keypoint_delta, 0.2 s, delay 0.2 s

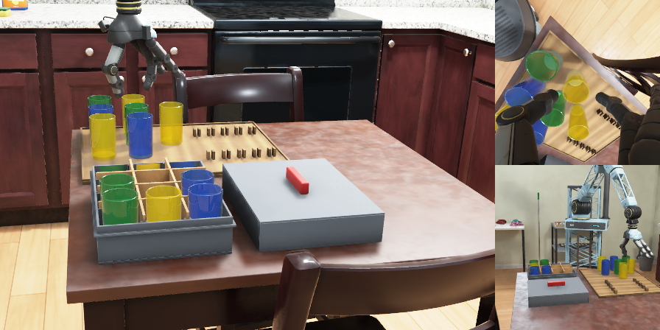R -270 355 1572, 3 100 3, 62 -4 78, 68, tips 0 -47 176, 30 124 157, 0 45 178, -30 125 157. Camera 1247, 1 33 94, 100 -3 0

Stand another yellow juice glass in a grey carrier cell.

R499508498504499504498499497t500502500i500500500m500498500r500500500
